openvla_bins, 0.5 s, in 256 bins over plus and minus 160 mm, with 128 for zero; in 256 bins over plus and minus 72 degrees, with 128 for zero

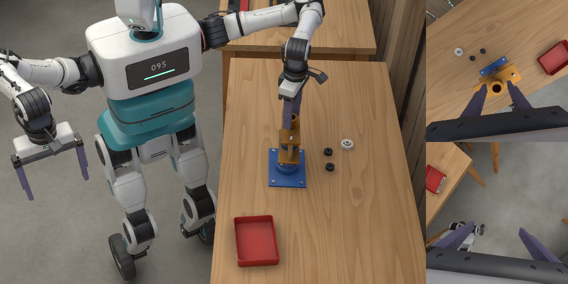R -380 102 1484, 2 71 70, -89 33 -31, 128. L 240 -71 1853, 3 71 70, -46 63 -63, 58. Camera 2301, -2 -71 -70

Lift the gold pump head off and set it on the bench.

128 128 128 128 128 128 255 128 121 121 128 128 128 57
